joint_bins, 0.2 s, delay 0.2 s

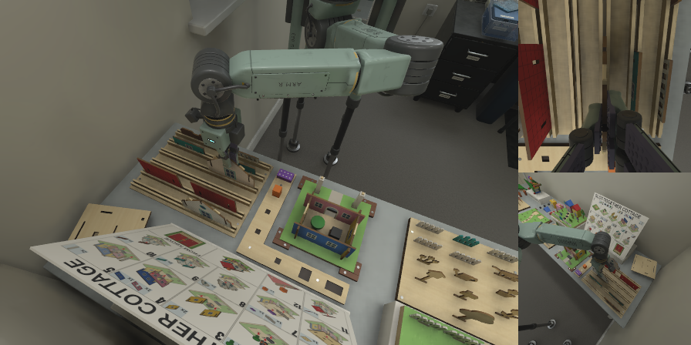R joints -43 107 84 104 72 91 29, 700 -90 104, -1 0 -100, -100 1 1, 3. Torso joints 608. Base. Camera 1011 145 621, -50 -24 -83, -43 90 -1

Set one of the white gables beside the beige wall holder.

128 128 129 128 129 127 128 0 128 128 128 128
